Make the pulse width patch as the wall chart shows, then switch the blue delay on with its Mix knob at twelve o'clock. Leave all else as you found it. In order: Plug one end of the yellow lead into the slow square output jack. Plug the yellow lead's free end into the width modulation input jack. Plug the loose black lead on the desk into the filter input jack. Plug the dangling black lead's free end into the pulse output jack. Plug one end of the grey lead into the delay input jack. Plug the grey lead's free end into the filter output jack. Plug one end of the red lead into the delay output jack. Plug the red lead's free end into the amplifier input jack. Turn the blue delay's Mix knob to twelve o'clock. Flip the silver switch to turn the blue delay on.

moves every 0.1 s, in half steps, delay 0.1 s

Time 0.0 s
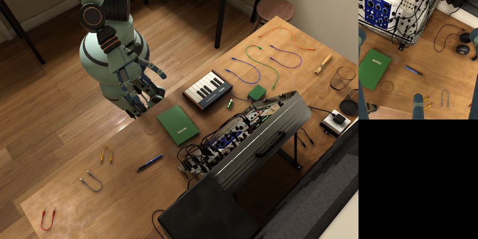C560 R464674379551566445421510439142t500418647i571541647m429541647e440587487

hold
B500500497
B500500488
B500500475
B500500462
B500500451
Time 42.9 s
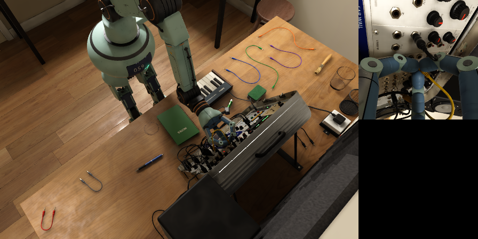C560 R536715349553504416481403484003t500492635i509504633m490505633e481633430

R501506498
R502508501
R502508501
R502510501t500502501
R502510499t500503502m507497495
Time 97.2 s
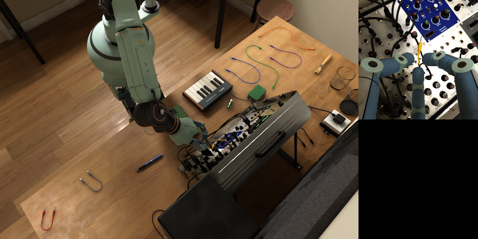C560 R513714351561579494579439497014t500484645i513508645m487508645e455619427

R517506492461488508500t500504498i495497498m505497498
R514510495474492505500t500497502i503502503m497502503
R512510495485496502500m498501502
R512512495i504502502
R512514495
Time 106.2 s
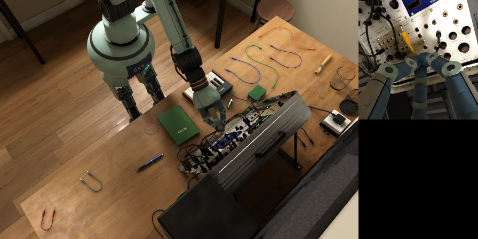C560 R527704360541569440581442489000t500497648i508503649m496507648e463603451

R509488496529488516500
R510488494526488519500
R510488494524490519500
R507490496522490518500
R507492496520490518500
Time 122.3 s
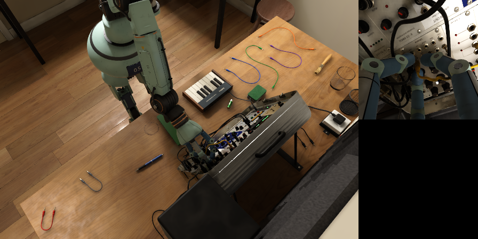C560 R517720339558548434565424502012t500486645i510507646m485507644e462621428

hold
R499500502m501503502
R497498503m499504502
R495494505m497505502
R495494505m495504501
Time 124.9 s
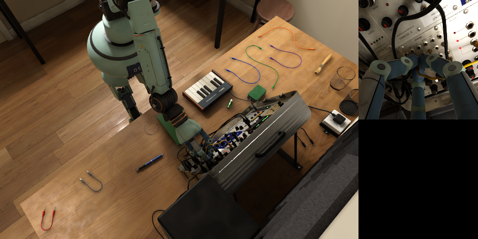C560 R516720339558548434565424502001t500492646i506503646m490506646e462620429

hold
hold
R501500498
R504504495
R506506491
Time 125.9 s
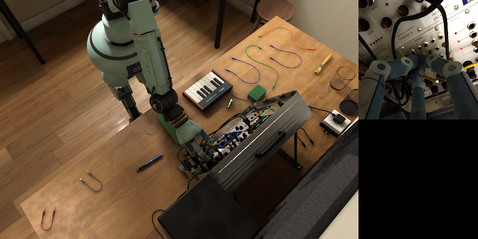C560 R517720339558548434565424502000t500493646i505503645m490506645e462621428

R512510487
hold
R512510487500500500500
hold
R509508488
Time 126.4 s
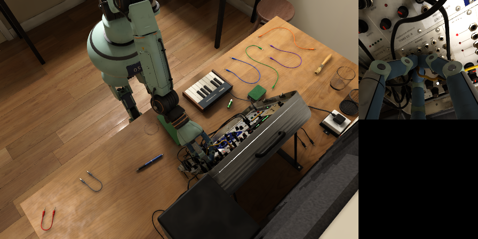C560 R517721338558547434564424502000t500492646i505502645m490505645e463621428

hold
hold
R508506492t500517489i478488483m521488485
R505504497t500506495i491495492m511494493
R502502501t500493500i506504500m498502500
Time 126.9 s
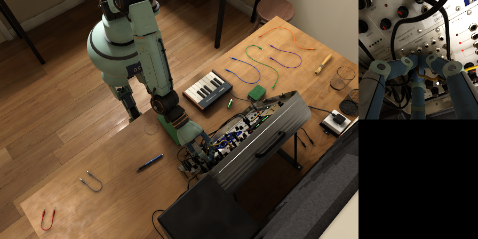C560 R517721338558547434564423502001t500492646i505502645m490505645e463621428

R499500504t500488501i512507501m493505501
Rt500488501i512508502m492506502
Rt500492501m492506502
Rt500497500m493505502
Rm493505502
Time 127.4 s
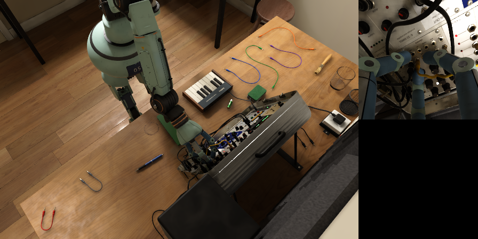C560 R517721339558548434565424502021t500480646i516508646m485508645e462621428

R502498501i503504502m493505503
R499496502t500500501i503504502
R499496502
R500496500m494505503
R500496500t500501500
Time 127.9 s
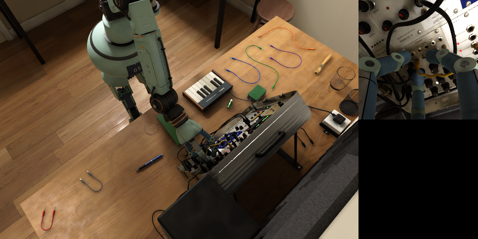C560 R517721339558548434565424502024t500480647i518510647m483509646e462620429

hold
Ri500502500
Ri500501500
Rt500497500i502503500m491507503
R498498501495498503500i502503499m490508502
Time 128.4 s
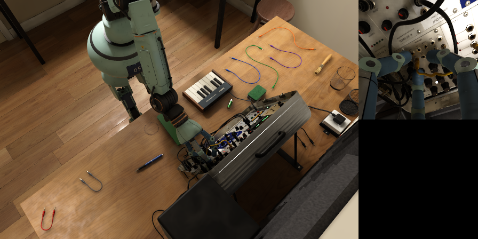C560 R517720339558548434565424502024t500480647i519511647m484509646e462620429

R496498505492494508500
R500500500502500499500i502501499m490508502
R503504497505504495500i502500500
Rm493504502
hold
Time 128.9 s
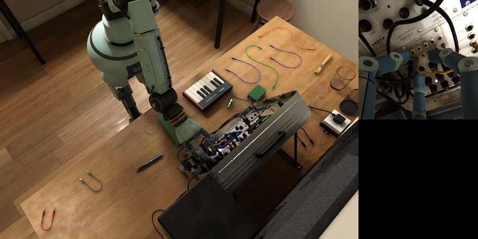C560 R516720340558547434565424503031t500478647i520513646m480514646e462620429

R503502497i501500501m493503503
Ri500500501m493502503
Ri500499501
R499500502m493502503
R496498507m493502503
R491496512i499500500m494501503
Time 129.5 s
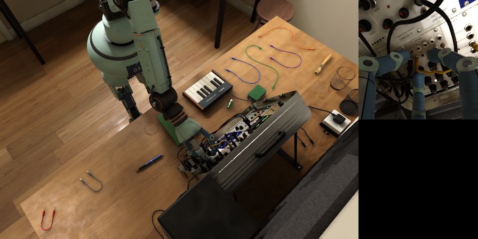C560 R516719341558547434565424503033t500478647i520511647m476514648e462619429

R487494517m500499501
R484494521m505497498
R483490524m507497498
R478486529m505498498
R472480536
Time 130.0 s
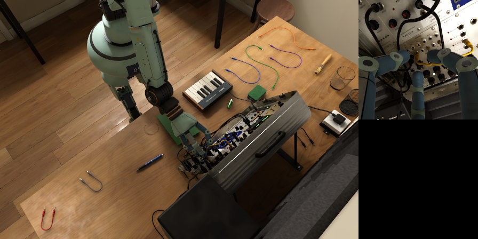C560 R511717347558547434565424502030t500478647i520511647m479512648e459614433

R464472542
R463468546
R469472539
R478482527
R488492513
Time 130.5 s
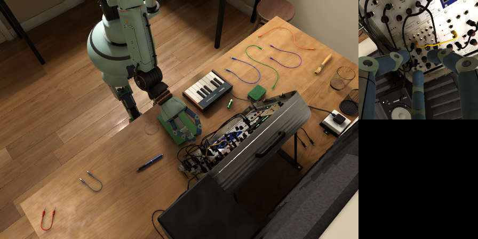C560 R503710357558548434565424502029t500478647i519511647m480511647e454605441

hold
hold
hold
Rt500493502i506503502m494504502
Rt500474505i522513505m478513505
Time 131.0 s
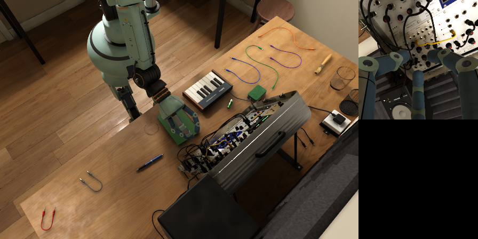C560 R502710358558548434565424502031t500476647i520512647m479512647e454605442

Rt500458504i540523503m461523503
Rt500453499i544526498m456525498
Rt500467496i533519495m467519495
Rt500479495m482510495
Rt500491497i507504497
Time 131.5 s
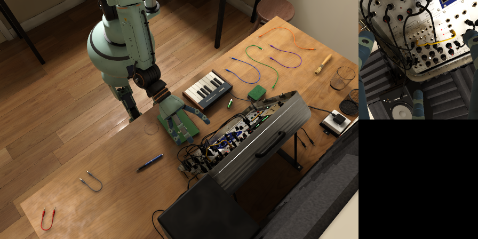C560 R502710358558548434565424502142t500422648i569540648m431540648e454605442

hold
hold
Rt500502500m501500500
Rt500520507i493496504m509495504
Rt500553510i473486509m525486509
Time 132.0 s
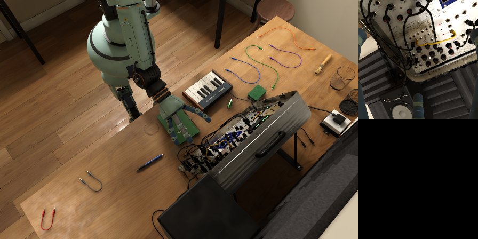C560 R502710358558548434565424502142t500423648i570541647m431540648e454605442

Rt500582500i451476509m544474509
Rt500597474i451476505m543474506
Rt500567473i466484501m530482502
Rt500534480
Rt500504498
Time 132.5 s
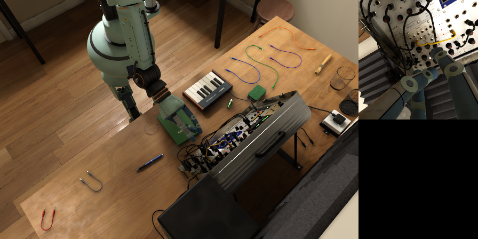C560 R502710358558548434565424502038t500531632i518515656m477513657e454605442

Ri496496496m508495495
Rt500487508i495494484m509495484
Rt500479510i498494464m507496465
Rt500473512i504498458m498502457
Ri506501471m494504470
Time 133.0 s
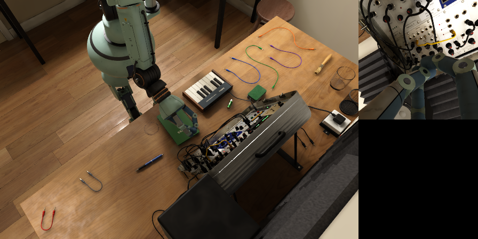C560 R502710358558548434565424502015t500518639i514505628m487504628e454605442

Rt500485507i502504484
Rt500494502i503503494m497503497
Rm498501496
R501498502499498502500t500498500i501501497
R511496511495492511500
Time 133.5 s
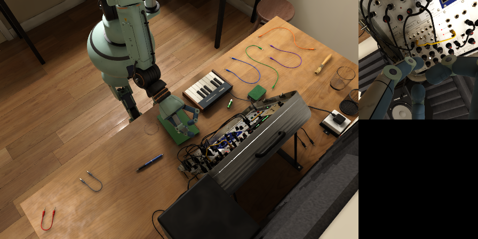C560 R502710358558548434565424503009t500500647i517510609m484509609e453605442

R525494521492484521500
R541494534487476532500
R551492543485468541500
R554490546484462545500
R556490546482460545500
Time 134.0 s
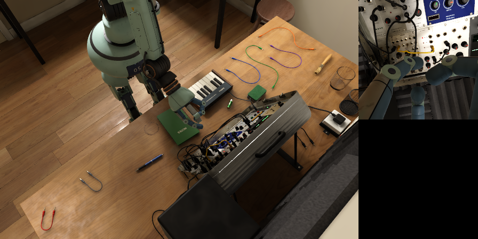C560 R513708367557558442582450529009t500500646i516510608m483509608e456601450

R556494546480460544500
R558496547480460542500
R556500546482458543500
R554500546482458543500
R556504546483458541500
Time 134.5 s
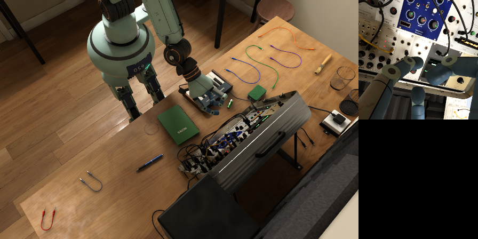C560 R529707380550571451575493566009t500500646i516510608m483509608e461599457

R558508547483456541500
R556512546483456541500
R554514546483456541500
R555518548483456541500
R556522546483456539500
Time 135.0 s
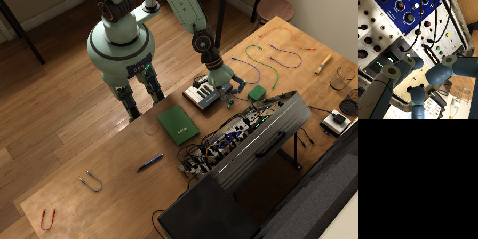C560 R544711393539582457537529588009t500500646i516510608m483509608e469601460

R554524546485456539500
R554526546485454539500
R556530546485454539500
R556534546487456540500
R556536546487456542500
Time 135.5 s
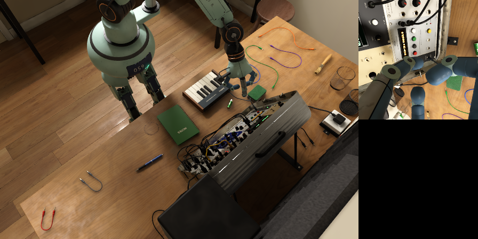C560 R559718406524588459484545588009t500500646i516510608m483509608e483609462

R556538546485456541500
R558540547485454539500
R556542546487456540500
R554542546487458540500
R551540543488462536500
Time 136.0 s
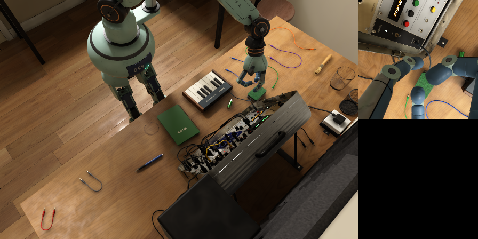C560 R573730418507588454433539564009t500500646i516510608m483509608e501624467

R539532533491472526500
R525520521493482517500
R512508509
hold
hold
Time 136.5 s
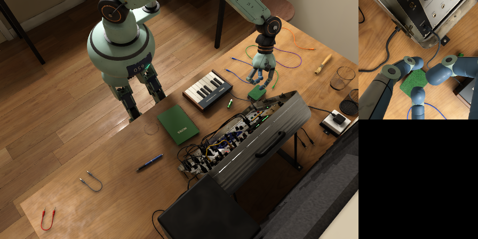C560 R580734423501586450420531551009t500500646i516510608m483509608e508632471

hold
B502502500
B508508500
R502502501 B515515500
B523521500
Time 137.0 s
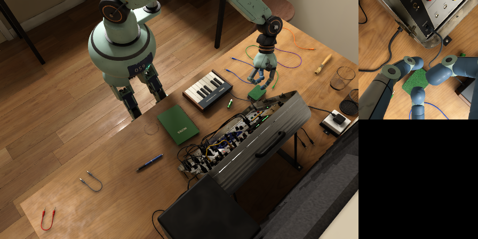C560 R583734423502586450420531551009t500500646i516510608m483509608e513632470

B528527500
B532531500
B534532500
B534532500
B531530500
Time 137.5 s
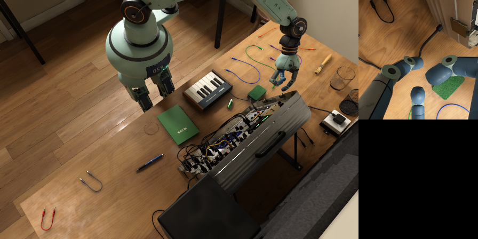C560 R608735421501587450420531551009t500500646i516510608m483509608e536632468

R498500499 B528527500
B522522500
B516516500
B509508500
hold
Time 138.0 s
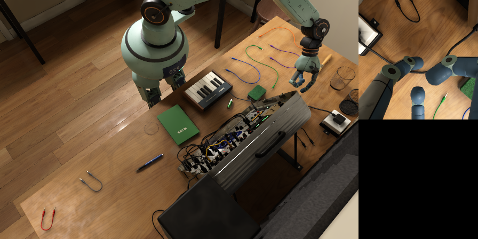C560 R623735419501587450420531551009t500500646i516510608m483509608e552632466

hold
hold
hold
hold
hold
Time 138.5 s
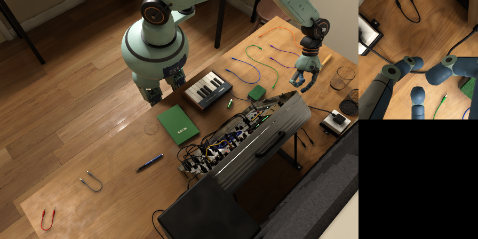C560 R623735419501587450420531551009t500500646i516510608m483509608e551632466

hold
R502510486
R502522469
R504534455
R505540445
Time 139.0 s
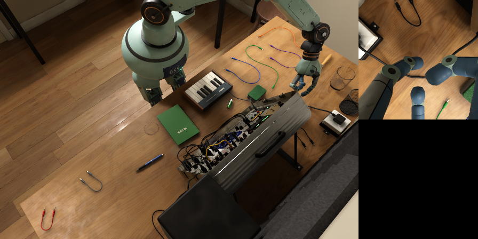C560 R623739413501587450420531551009t500500646i516510608m483509608e553636463

R504544439
R505546437
R506544441
R505542452
R503540459
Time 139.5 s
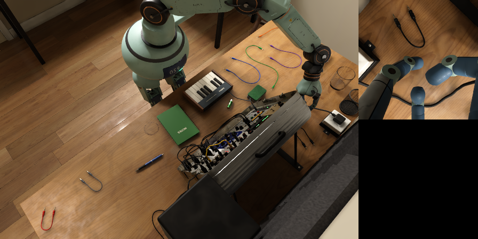C560 R624751397501587450420530552009t500500646i516510608m483509608e556649455

R501536465
R500534469
R502534471
R502530476
R501524482
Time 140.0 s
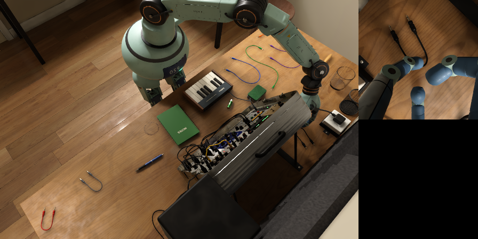C560 R625760389501587450420530552009t500500646i516510608m483509608e557659450

R501514490
hold
hold
hold
R501514502
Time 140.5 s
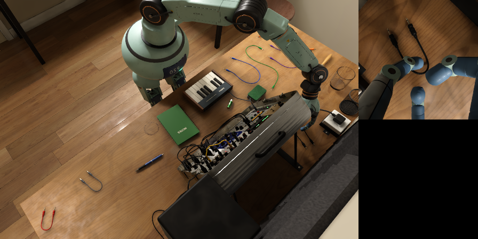C560 R625762388501586450420531551009t500500646i516510608m483509608e557661449

R502528507
R501530504
R499522502
R500512500
hold
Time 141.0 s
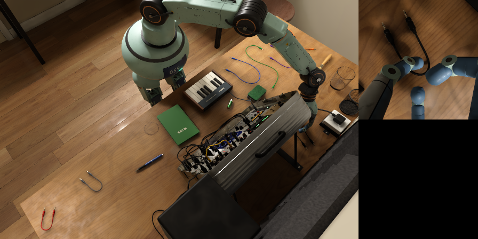C560 R625768388501586450420531551009t500500646i516510608m483509608e558666449

hold
hold
R500502500
R500506500
R500510500
R500512500
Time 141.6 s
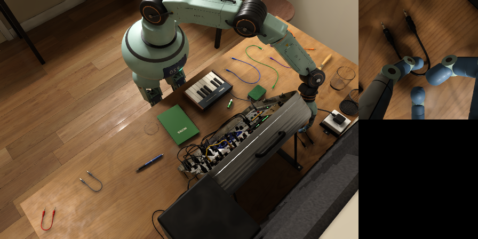C560 R625769389501586450420531551009t500500646i516510608m483509608e558667449

R500510500
R500510500
R500510500
R500500500t500500501
hold
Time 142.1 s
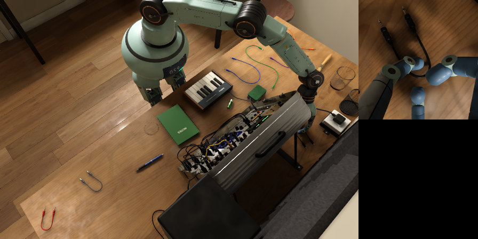C560 R625771388501586450420531551010t500500646i516510608m483509608e558668449

R500500500
hold
hold
hold
R501502502
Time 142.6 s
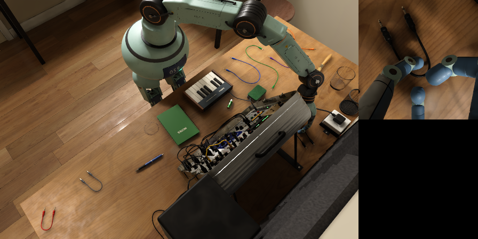C560 R625770389501586450420531551010t500500647i516510608m483509608e558668449

R506502514
R513502528t500499500
R517500536500498500500
R519502536
R519502536
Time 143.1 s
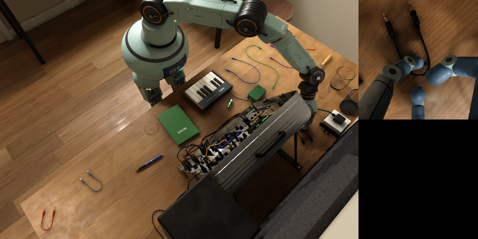C560 R628771395502586450420531551010t500499647i516510608m483509608e560668453

R517500536t500501500
R515500537
R512502539502500501500
R508502539t500500499
R505502541
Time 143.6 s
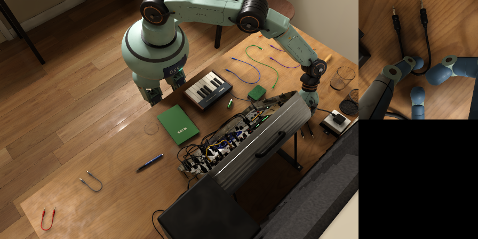C560 R632771405502587450420531551009t500500647i516510608m483509608e562668459

R504502540
R500500539
R492500537t500501500
R485500533
R479500532
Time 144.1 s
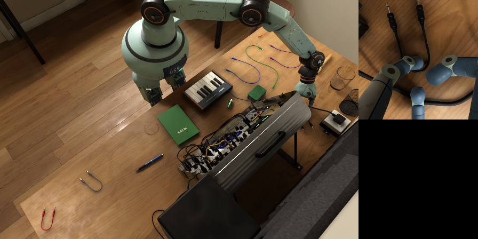C560 R631771415502587450420531551010t500500646i516510608m483509608e563663463

R473502530
R470502527
R470500527
R474500526
R480502521
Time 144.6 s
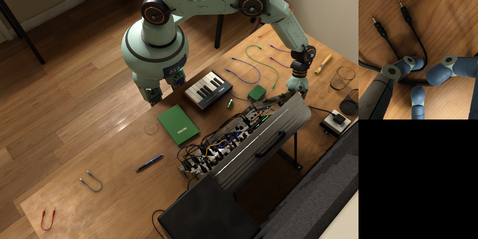C560 R624771423502587450420531551009t500500646i516510608m483509608e562655466

R486502513
hold
hold
R501498498
R506490493
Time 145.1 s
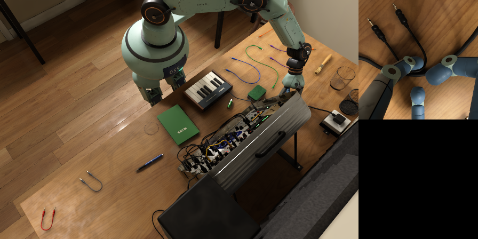C560 R622771426502587450420531551009t500500647i516510608m483509608e561653467

R511476489
R509462488
R508456488
R510462486507506498500
R511474482514516494500
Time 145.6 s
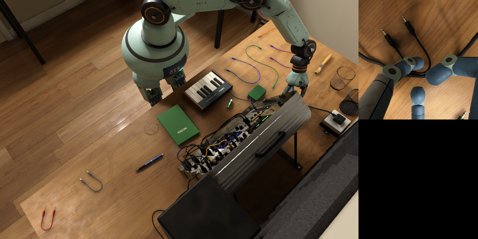C560 R624762423502587451420530552010t500500646i516510608m483509608e560649465

R513484476522522489500
R512492472526528488500
R512496472528530487500
R512496472528528487500
R511498474526526486500
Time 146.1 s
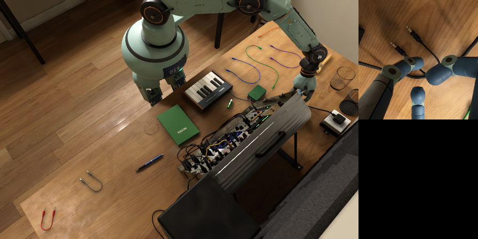C560 R627759417502596471438524575010t500500646i516510608m483509608e557651457

R511498476524526488500
R507498483519520493500
R503498488512512495500
R502500494
hold
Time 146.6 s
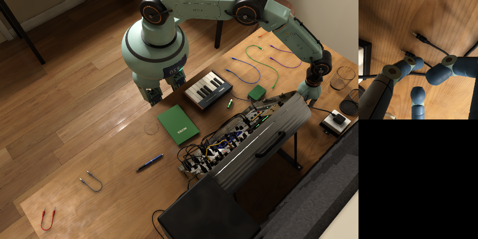C560 R629759412506599487454514588010t500500646i516510608m483509608e556655451

hold
hold
Rt500497501i500500502m500501502
Rt500481507i506503517m494504517
Rt500453509i524514535m476514535
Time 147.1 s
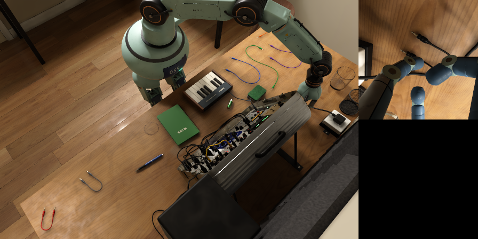C560 R630759412506599487454514588010t500499647i517510609m483510609e556655451

Rt500433503i545526536m455526536
Rt500439495i548528521m452528521
Rt500459491i534519505
Rt500481493i516509498m484509498
hold
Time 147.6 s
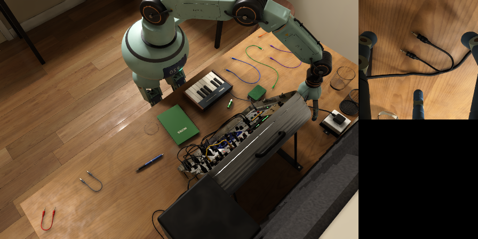C560 R630759412506599487454514588141t500422649i568539647m432539647e556655451

Rm498501500
Rt500502499i498499500m502499500
Rt500515505i486492505m514492505
Rt500520506
Rt500520505i486492504m514492504
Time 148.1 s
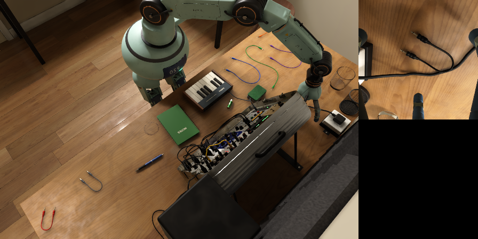C560 R630759412506599487454514588133t500426649i564537649m435537649e556655451

Rt500521504i486492503m514492503
Rt500518502i486492502m514492502
Rt500515501i486492501m514492501
Rt500509499i486492500m514492500
Rt500507499i486492500m514492500
